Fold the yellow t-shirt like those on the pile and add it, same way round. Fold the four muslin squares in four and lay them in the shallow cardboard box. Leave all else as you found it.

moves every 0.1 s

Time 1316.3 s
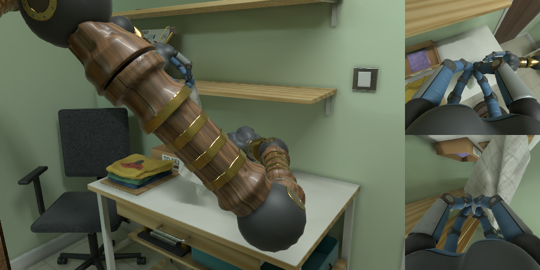C515 R517587541457519588427435478003t500488676i509500674m501511675r489497675e524567376 L485535550570565530571442461002t500513676i511501675m502490675r490503674e344455566

R513490497495489493500e533470515 L496503488
R513490497495489493500r526503481 L497504487
R513490498495489493500 L497505487501500500500
R513490498494489494500 L497505487
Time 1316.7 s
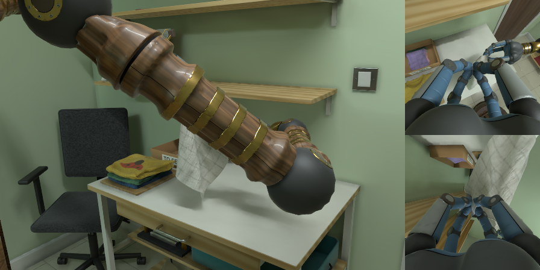C515 R523584540445531578425441471003t500488676i509500674m501511675r489497675e537554382 L484538544570565531571442461002t500513676i511501675m502490675r490503674e347458567

R512490499494489494500 L497505487
R511490499495488493500 L498505487501500500500
R511490500495489493500 L498505486
R510490501495491491500e518469523 L498505485
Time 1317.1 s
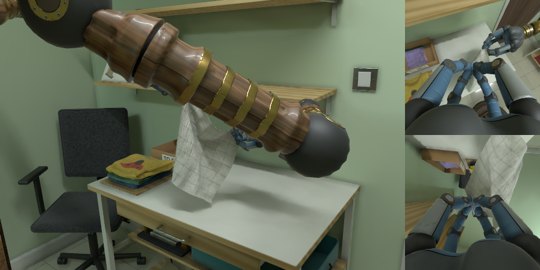C515 R528580539437543565425446463003t500487676i509500674m500511675r489497675e545542391 L484540539569565532572443460002t500513676i511501675m502490675r490503674e350461567

R509489501496492489500e517468520 L499505486501499499500
R509490501496493488500e514471519 L500506486
R510490501497493488500e512472520 L500507485501499500500
R509490502497493488500 L500508485
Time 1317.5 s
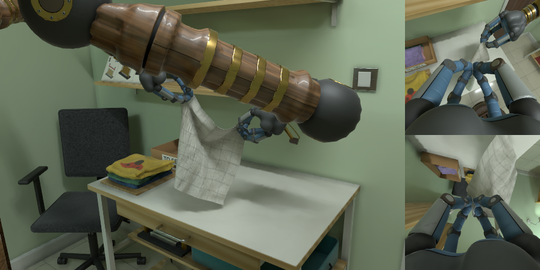C515 R533576540439557556421458456003t500487676i509500674m501510675r489497675e552529398 L484543533569564533572443461002t500513676i511501675m502490675r490503674e356466568

R510490502496494488500 L501508485
R508491503496493489500 L501508485501499500500
R508491503497493488500 L501508484
R506491503497493488500 L501508483
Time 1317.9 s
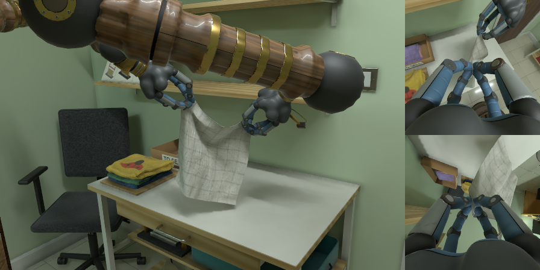C515 R537573541445570546419470450003t500487676i509500675m501510675r489497675e555517405 L486547526569564535572443461002t500513676i511501675m502490675r490503674e363470569

R506490503496493488500e504472520 L502508483501500500500
R504491503496493488500e503472521 L503508483
R503491504496494488500 L502509483501499500500
R500491504496493489500 L502509482
